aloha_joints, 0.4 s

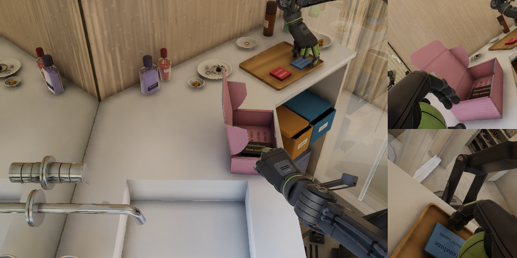R joints 52 78 -72 77 -72 99 33, 290 -505 877, 0 0 -100, -79 62 0, 60, tips 15 9 125, 24 84 126, 6 84 125, -10 40 66, -21 39 60. L joints 42 75 -69 123 124 -15 -55, 387 148 962, 18 -48 -86, -50 71 -50, 29, tips 15 -25 124, 23 -69 125, 6 -69 125, -10 -40 66, -22 -39 60. Torso joints 469. Base. Camera 456 831 1715, 13 -72 -68, -98 -18 0
[0.740, 1.314, -1.204, 2.138, 2.160, -0.259, -0.953, 0.31, 0.015, -0.025, 0.124, 0.023, -0.069, 0.125, 0.006, -0.069, 0.125, -0.010, -0.040, 0.066, -0.022, -0.039, 0.060, 0.901, 1.367, -1.263, 1.336, -1.252, 1.736, 0.580, 0.62, 0.015, 0.009, 0.125, 0.024, 0.084, 0.126, 0.006, 0.084, 0.125, -0.010, 0.040, 0.066, -0.021, 0.039, 0.060, 0.469, 0.000, 0.000, 0.000]

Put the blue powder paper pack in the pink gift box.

[0.740, 1.312, -1.205, 2.137, 2.158, -0.258, -0.952, 0.31, 0.015, -0.025, 0.124, 0.023, -0.069, 0.125, 0.006, -0.069, 0.125, -0.011, -0.040, 0.066, -0.022, -0.039, 0.059, 0.905, 1.357, -1.292, 1.319, -1.251, 1.712, 0.564, 0.49, 0.015, 0.020, 0.125, 0.024, 0.073, 0.126, 0.006, 0.073, 0.125, -0.010, 0.040, 0.066, -0.021, 0.039, 0.060, 0.469, 0.000, 0.000, 0.000]
